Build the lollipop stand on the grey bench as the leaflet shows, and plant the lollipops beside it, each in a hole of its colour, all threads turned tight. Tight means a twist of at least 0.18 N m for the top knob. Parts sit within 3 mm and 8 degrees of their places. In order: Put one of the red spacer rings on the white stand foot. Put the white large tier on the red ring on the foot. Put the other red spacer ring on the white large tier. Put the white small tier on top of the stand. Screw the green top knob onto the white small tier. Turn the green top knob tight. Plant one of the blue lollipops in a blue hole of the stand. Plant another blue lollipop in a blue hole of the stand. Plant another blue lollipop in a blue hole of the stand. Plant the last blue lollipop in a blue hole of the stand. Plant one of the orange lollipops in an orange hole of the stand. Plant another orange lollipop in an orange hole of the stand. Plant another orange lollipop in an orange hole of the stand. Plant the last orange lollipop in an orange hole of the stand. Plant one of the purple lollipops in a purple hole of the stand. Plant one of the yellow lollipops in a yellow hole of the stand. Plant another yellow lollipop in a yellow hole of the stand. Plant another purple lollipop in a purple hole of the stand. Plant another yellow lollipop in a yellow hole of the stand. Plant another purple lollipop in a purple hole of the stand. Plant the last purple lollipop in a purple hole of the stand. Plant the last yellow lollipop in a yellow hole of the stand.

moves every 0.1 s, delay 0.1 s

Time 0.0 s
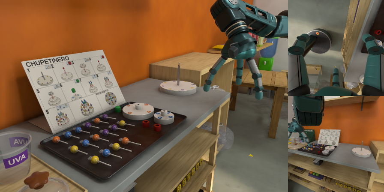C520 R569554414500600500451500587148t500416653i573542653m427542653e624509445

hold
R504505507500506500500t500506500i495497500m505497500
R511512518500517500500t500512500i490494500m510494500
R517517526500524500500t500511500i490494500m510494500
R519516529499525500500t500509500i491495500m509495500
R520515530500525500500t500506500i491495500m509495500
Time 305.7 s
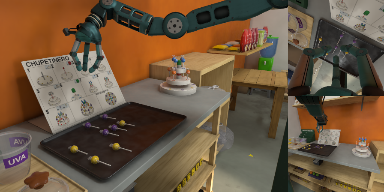C520 R445546451485597481566524571029t500477652i520512653m480511653e528509462

R501517501e500518500
R500521500e500521500
R499526500e500524499
R500528500e501525499
R500524500e501523500
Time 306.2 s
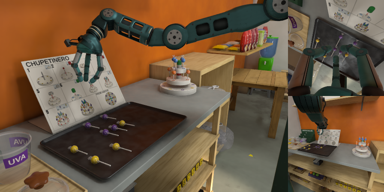C520 R445556452485597481566524571029t500477652i520512653m480511653e529519462

R500521500e500522500
R500521500e500522500
R500522500e500523500
R500522500e500522500
R500521500e500522500
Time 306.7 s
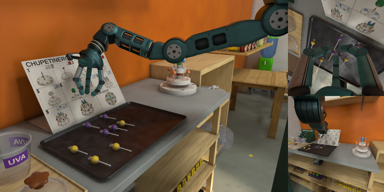C520 R445570451485597481566524571029t500477652i520512653m480511653e529531462

R500522500e500522500
R500522500e500523500
R500523500e500523500
R500522500e500523500
R500522500e500523500
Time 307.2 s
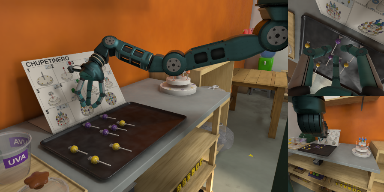C520 R445582451485597481566524571029t500477652i520512653m480511653e529544462

R500519500e500522500
R500515500e499519500
R500509500
hold
R501501500
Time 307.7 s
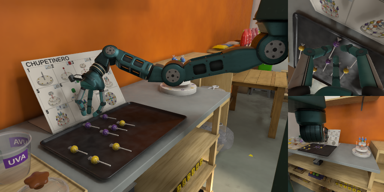C520 R445590451485597481566524571029t500477652i520512653m480511653e528554462

hold
hold
hold
R498512498
R496522495500499500500
R496525495
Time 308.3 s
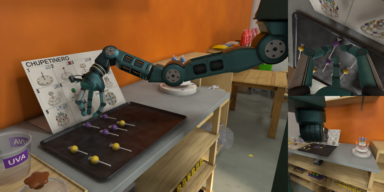C520 R445591451485597481566524571029t500477652i520512653m480511653e529554462

R496521496
R498515497
R499508498
R499504500
hold
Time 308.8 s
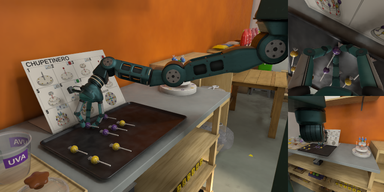C520 R444602449485597481566524571029t500477652i520512653m480511653e528554461

hold
Rt500503500i498499500m503498499
Rt500505500i493496500m505497499
Ri496498500
Rt500505500i496497500m504498500
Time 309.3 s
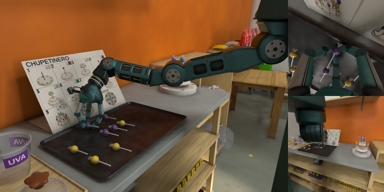C520 R443602449485597481566524571024t500480652i518510652m482510652e528554461

Rt500500499i501501500m504498500
Rt500502499i498499499m501499499
Rt500505498i494496497m505497497
Rt500509497i490494495m508495495
Rt500508497i491495496m508496496
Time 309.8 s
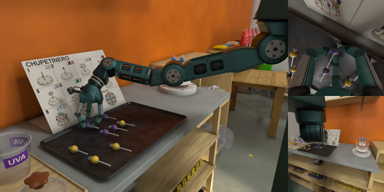C520 R443602449485597481566524571020t500481653i516509653m485509652e528554461

hold
hold
R500498500
R500492500i491495496m508495496e500494499
R500484500t500508497e500486499
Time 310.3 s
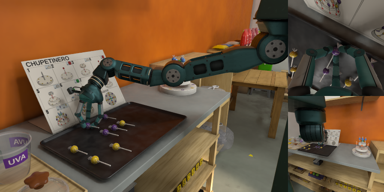C520 R443602449485597481566524571019t500482653i515509652m485509652e528554461

R501477500e500481500
R501474500i491494495e500479500
R500478500t500508496e500479500
R500481500i490494495m509495496e500480500
R500479500e500480499
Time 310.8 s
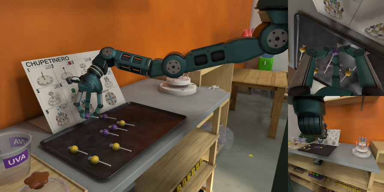C520 R443590449485597481566524571018t500482653i515509652m485509652e528544461

R500480500e500480500
R500481500e500481500
R500482500t500509496i490494495m509494495e500482500
R500485500e500483500
R500492500i489493495m510494495e501486500
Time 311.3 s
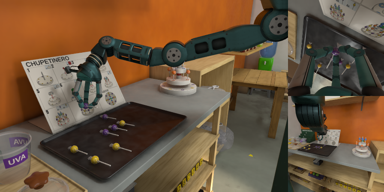C520 R443580449485597481566524571018t500482652i515509652m485509652e528534461

Re501493500
hold
hold
hold
R512502520498496504500
